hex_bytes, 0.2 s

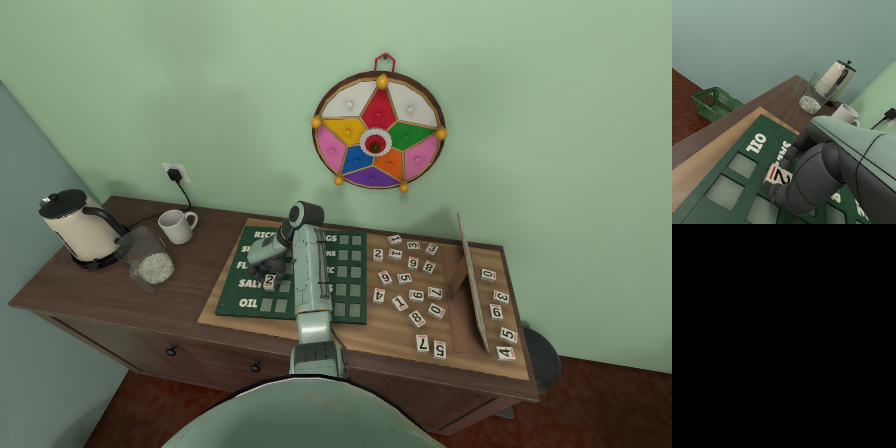R -198 772 463, -1 99 -14, -100 1 9, 13, tips 20 33 149, 21 77 150, 8 54 76, -13 52 67. Base. Head -16 49. Camera 832, 0 75 66, 100 0 0

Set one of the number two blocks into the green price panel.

7F8808843800800800FFF800800800800800800800800800800800800800800800800800
